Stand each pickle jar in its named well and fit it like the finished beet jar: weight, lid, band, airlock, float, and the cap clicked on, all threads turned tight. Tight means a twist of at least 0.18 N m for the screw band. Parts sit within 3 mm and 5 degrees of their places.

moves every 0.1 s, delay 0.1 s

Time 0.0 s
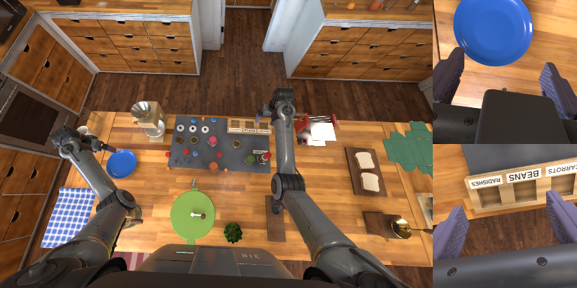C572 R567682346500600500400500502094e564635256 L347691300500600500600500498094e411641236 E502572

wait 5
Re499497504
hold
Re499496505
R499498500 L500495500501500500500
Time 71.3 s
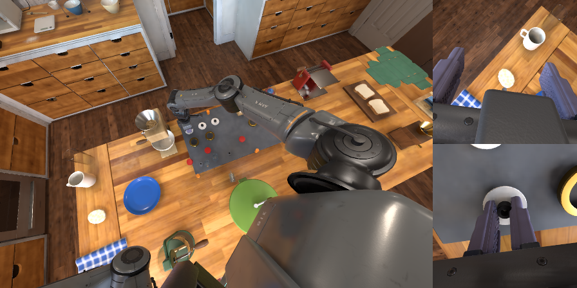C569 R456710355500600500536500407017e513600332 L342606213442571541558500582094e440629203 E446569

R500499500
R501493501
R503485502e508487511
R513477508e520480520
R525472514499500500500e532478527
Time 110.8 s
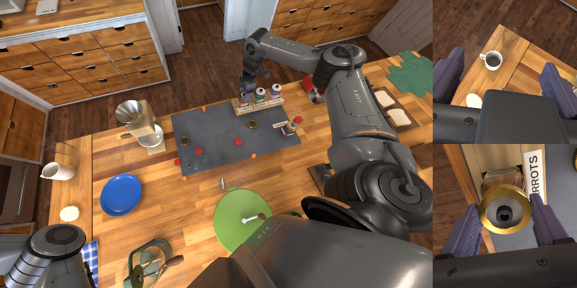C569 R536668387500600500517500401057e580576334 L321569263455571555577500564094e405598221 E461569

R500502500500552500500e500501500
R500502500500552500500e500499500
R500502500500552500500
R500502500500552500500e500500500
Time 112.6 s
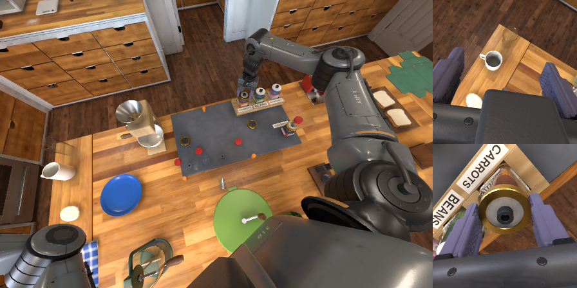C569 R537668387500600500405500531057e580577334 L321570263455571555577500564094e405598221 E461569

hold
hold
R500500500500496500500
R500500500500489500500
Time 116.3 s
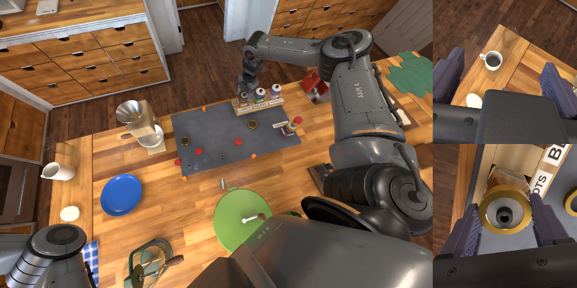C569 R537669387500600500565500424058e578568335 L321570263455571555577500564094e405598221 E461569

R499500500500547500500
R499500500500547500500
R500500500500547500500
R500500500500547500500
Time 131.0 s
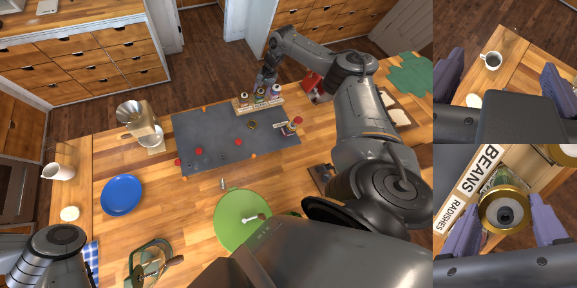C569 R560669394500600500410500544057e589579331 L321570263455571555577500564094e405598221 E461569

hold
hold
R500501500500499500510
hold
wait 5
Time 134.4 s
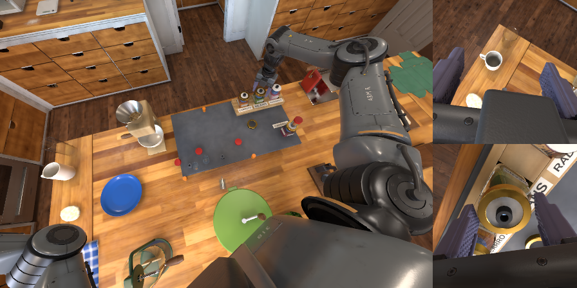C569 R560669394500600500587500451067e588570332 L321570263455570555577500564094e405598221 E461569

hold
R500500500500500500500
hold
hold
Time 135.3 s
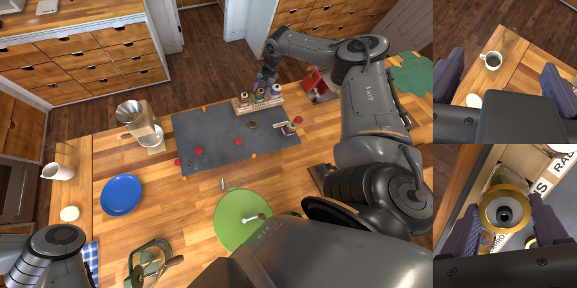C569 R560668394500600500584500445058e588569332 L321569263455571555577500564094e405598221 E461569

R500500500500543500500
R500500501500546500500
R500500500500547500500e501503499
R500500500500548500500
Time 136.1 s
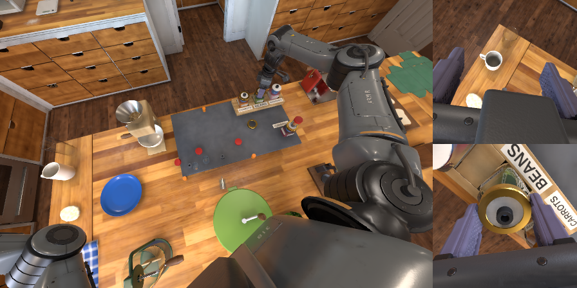C569 R561669394500600500463500407058e589574332 L321570263455571555577500564094e405598221 E461569

R500500500500548500500
R500500500500548500500e500502500
R500500500500548500500
R500500500500547500500
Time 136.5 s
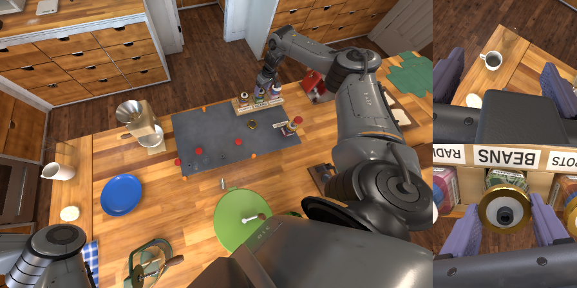C569 R561669394500600500410500457058e589576331 L321570263455571555577500564094e405598221 E461569

R500501499500545500500
R499501500500542500500
R499501499500532500500
R499501500500521500500
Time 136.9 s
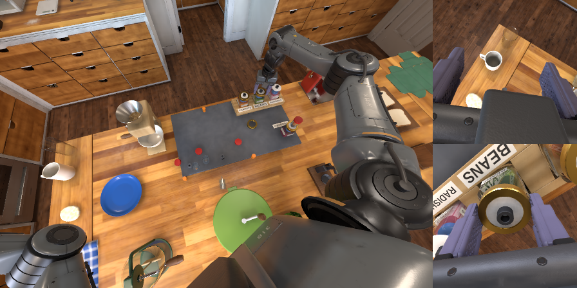C569 R561669394500600500402500522058e589579331 L321570263455570555577500564094e405598221 E461569

R499500500500512500504
R499500500500507500500
R500500500500504500500
R500500501500503500500
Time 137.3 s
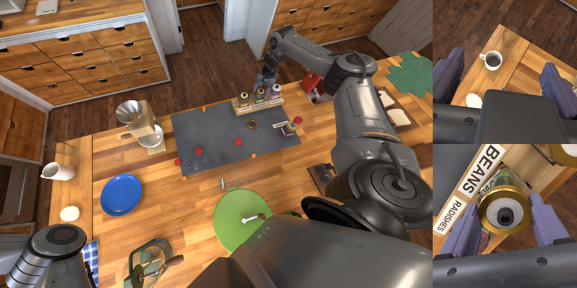C569 R561669394500600500409500542058e589579331 L321570263455571555577500564094e405598221 E461569

hold
hold
R499500500
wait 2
R500500500500499500500
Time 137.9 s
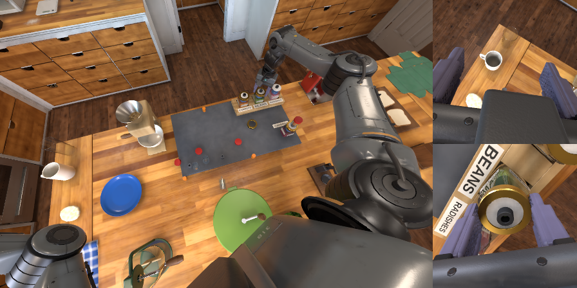C569 R561669394500600500410500544058e589579331 L321570263455571555577500564094e405598221 E461569

R500499500500496500504
R500499500500494500500
R500499500500495500510
R500499500500497500500
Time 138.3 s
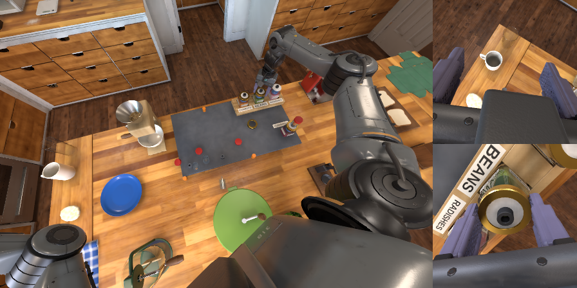C569 R561669394500600500408500538058e590579331 L321570263455571555577500564094e405598221 E461569

hold
hold
hold
hold
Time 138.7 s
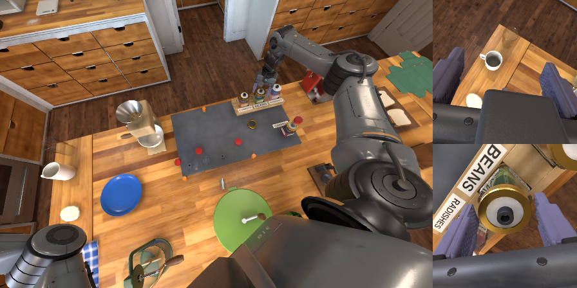C569 R561669394500600500407500537068e590579331 L321570263455570555577500564094e405598221 E461569

R500499499
R500492500
R500484500500499500506e503489501
R500478498500494500500e506483501
R499475496500487500500e508480499
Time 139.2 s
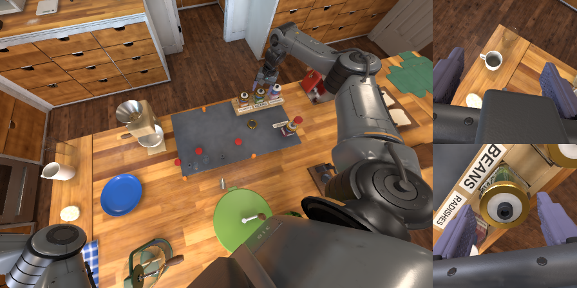C569 R561665394500600500407500536074e591577331 L321570263455571555577500564094e405598221 E461569

R498480492500473500500e510479498
R497488489500460500500e510476497
R497495486499453500500e508481497
R496499485499450500500e510489497
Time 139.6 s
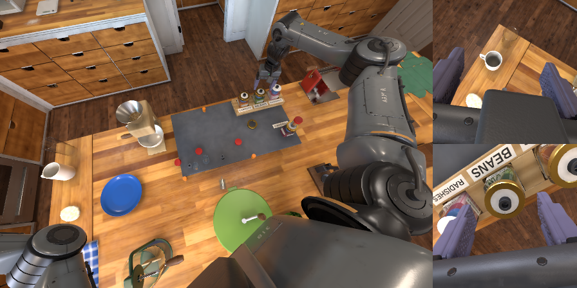C569 R560657391500600501400500497074e595567330 L321570263455571555577500564094e406598221 E461569

R496502485500449500500e510495496
R496503485500449500500
R497504485500449500500
R496504486500449500500
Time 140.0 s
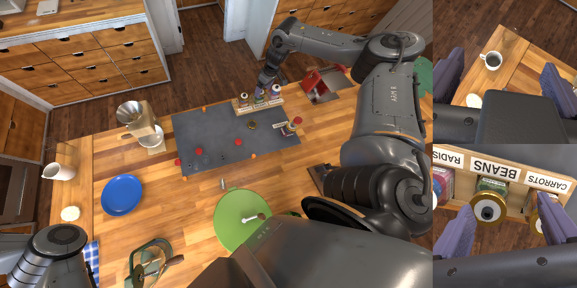C569 R558658384500600500431500427074e599565328 L321570263455570555577500564094e406598221 E461569

R496505486500449500500
R496506485500449500500
R496506485500449500500
R496506486500449500500
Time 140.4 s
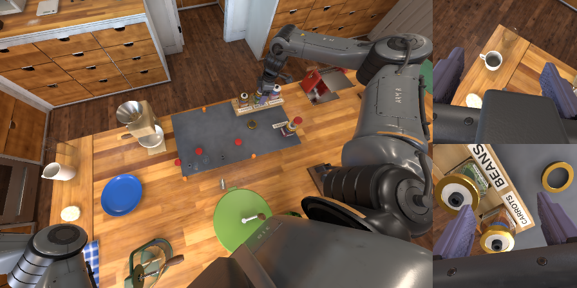C569 R556660378500600500503500400074e602565327 L321571263455571555577500564094e406598221 E461569

R496506486500449500500e503497498 Le500501500
R496506485500449500500
R496506485500448500500
R496507485500449500500
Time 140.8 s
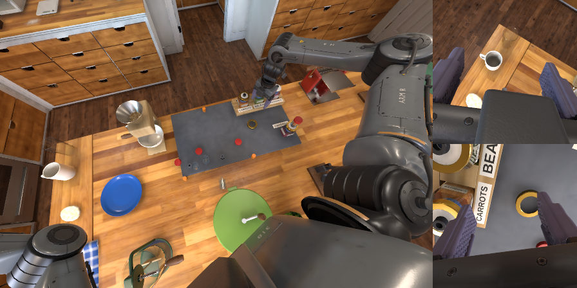C569 R554663370500600500580500440074e605564325 L321570263455570555577500564094e406598221 E461569

R496508485500449500500
R497508486500449500500
R496509486500449500500
R496510485500449500500
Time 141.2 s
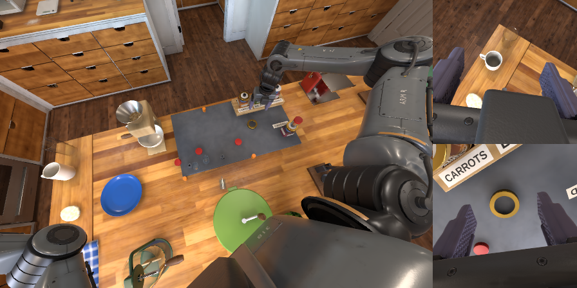C569 R553666364500600500600500505074e606565325 L321570263455571555577500564094e406598221 E461569

R496512485500449500500e502507500
R496514486500449500500
R496517486500452500500
R497519488500457500500
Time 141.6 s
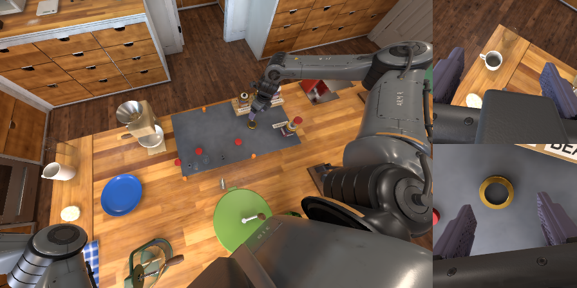C569 R551671358500600500567500574074e606567324 L321570263455571555577500564094e406598221 E461569

R498519491500470500500e497508501
R499516495500484500500
R500509498500494500500
hold
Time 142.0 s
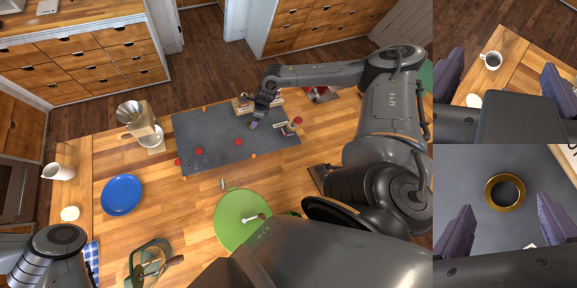C569 R550679354500600500526500597074e605570325 L321570263455571555577500564094e406598221 E461569

R500500501500500500500
hold
R500501500
R500505500
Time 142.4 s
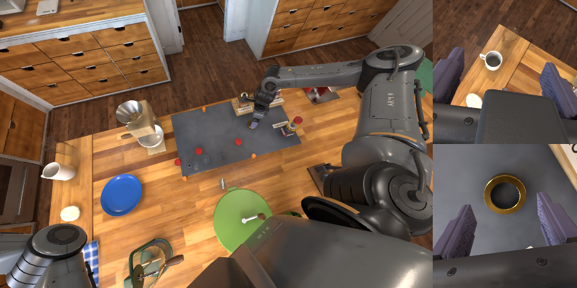C569 R550680354500600500524500597074e605570325 L321570263455570555577500564094e406598221 E461569

R501511500
R501518500
R500523500
R500520500
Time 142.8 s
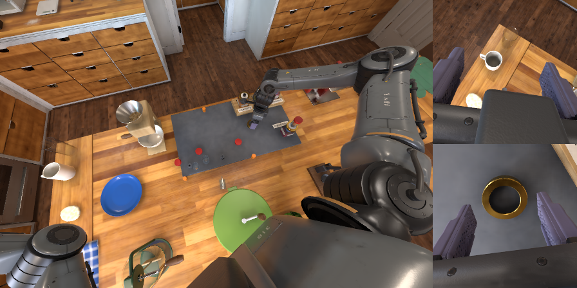C569 R550685354500600500525500597074e603572326 L321570263455571555577500564094e406598221 E461569

R500513501e498510500
R500506501e501508499
Re500502500
R500500500
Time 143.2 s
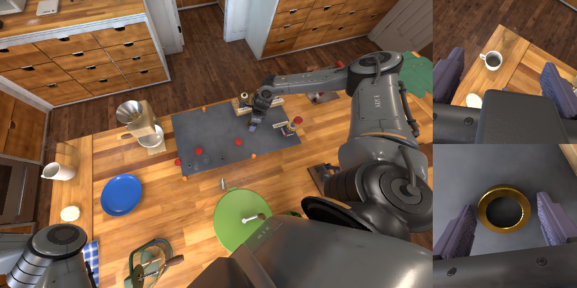C569 R550691354500600500524500597074e601575327 L321570263455570555577500564094e406598221 E461569

R500500500500500500479
hold
hold
hold
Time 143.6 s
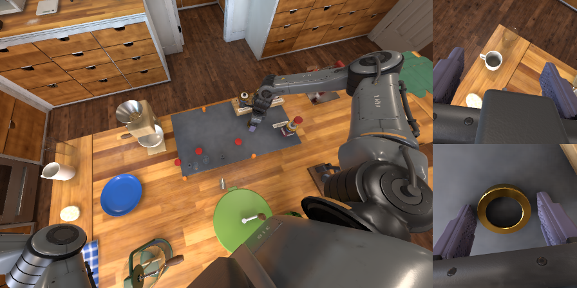C569 R550691354500600500524500597074e601575327 L321570263455571555577500564094e405598221 E461569

hold
hold
R500498500
R500492500500500500494
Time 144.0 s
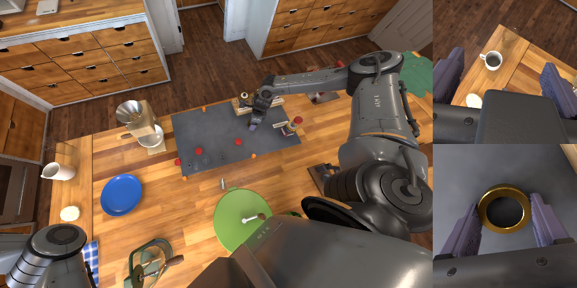C569 R550691354500600500524500597058e601575327 L321570263455571555577500564094e405598221 E461569

R500483501
R503470506500499500500
R508459512500497500500
R515458520499495500500
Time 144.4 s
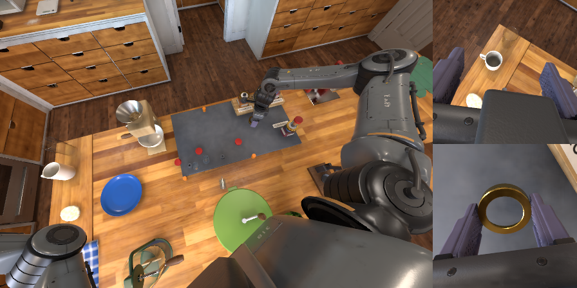C569 R552678357500600501522499597058e606571324 L321570263455570555577500564094e406598221 E461569

R521462528499494500500
R525469534500493500500
R527476538500492500500
R528481541500491500500
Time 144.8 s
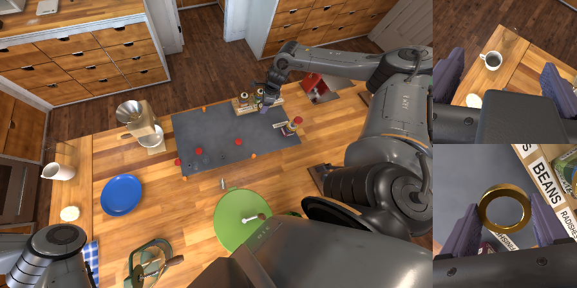C569 R561665369499600500513500599058e610568322 L321570263455570555577500564094e405598221 E461569

R529484542500491499500e489493507
R530486542501491499500e486492509
R530488542501491500500
R530493540500491500500
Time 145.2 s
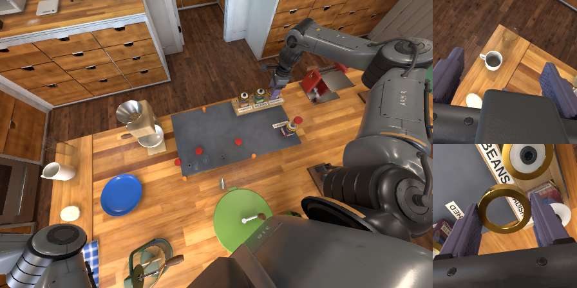C569 R574658387500600500499500600058e606566325 L321570263455570555577500564094e406598221 E461569

R527498537500492499500
R518503526501494499500
R509508513
R504507505
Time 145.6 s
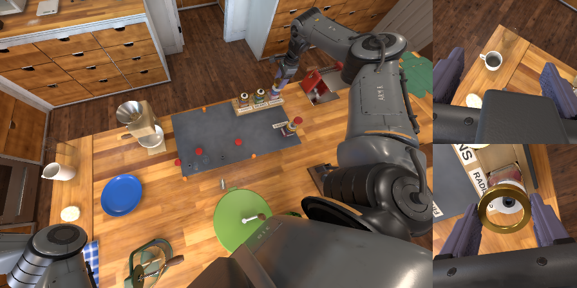C569 R584658401500600500489500599058e593567330 L321570263455570555577500564094e406598221 E461569

R502503501
hold
R500500500
R500501500
R500507500
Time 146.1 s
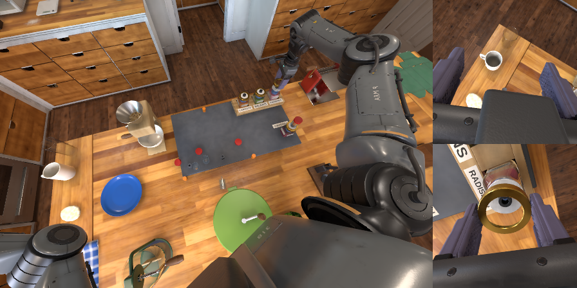C569 R585659402500600500489500599058e591568331 L321570263455571555577500564094e406598221 E461569

R501513500
R501516500
R500516501
R500513500
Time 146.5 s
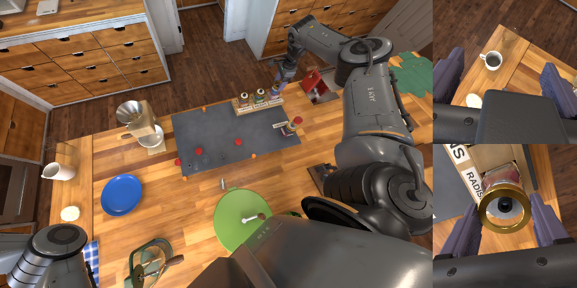C569 R585664402500600500489500599058e590571332 L321570263455571555577500564094e406598221 E461569

R500510500500501500500
R500506500500509500500
R500505500501519500500
R500505500501530500500
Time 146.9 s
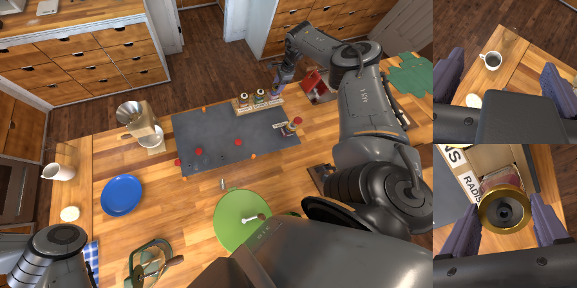C569 R585668402500600499495501600058e588573332 L321570263455570555577500564094e406598221 E461569

R500504500501538500500
R500504500501544500500
R500502500500549500500
R500502500500552500500
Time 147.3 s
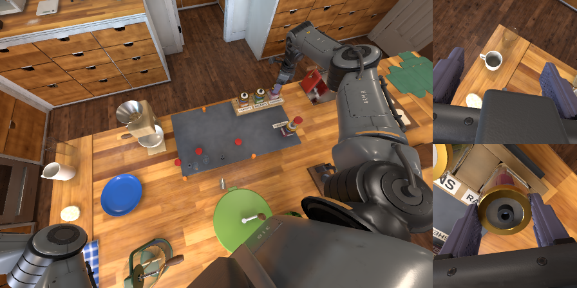C569 R585668402500600500548500588058e589575332 L321570263455570555577500564094e406598221 E461569

R500502500500552500500
R500501500500552500500
R500501500500552500500
R500501500500552500500
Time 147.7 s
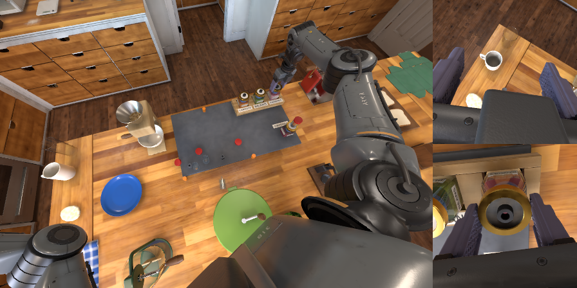C569 R585669402500600500596500528058e588578332 L321570263455571555577500564094e406598221 E461569

R500501500500551500500
R500501500500551500500e500501500
R500501501500552500500
R500501501500552500500e499500499
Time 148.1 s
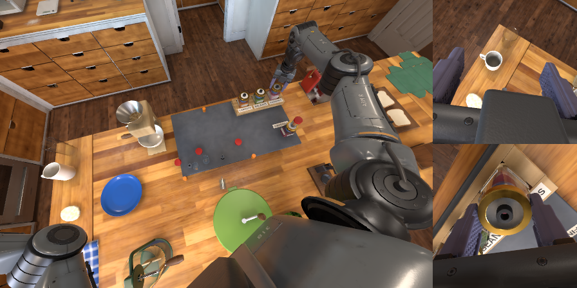C569 R585669402500600500587500451058e587579332 L321570263455570555577500564094e406598221 E461569

R500501500501551500500
R501501500501551500500
R501501501500552500500e497498501
R500501501500552500500
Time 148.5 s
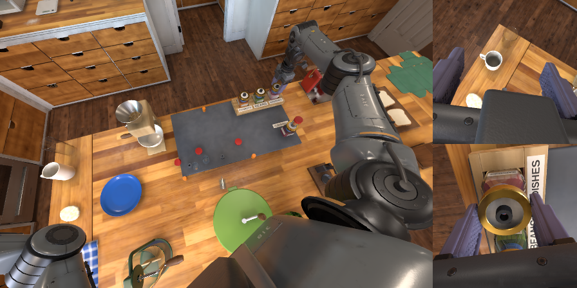C569 R585668402500600500526500404058e588579331 L321570263455571555577500564094e405598221 E461569

R500501500501552500500
R501501500501551500500e502500501
R501501501500551500500
R500501501500552500500e498500501
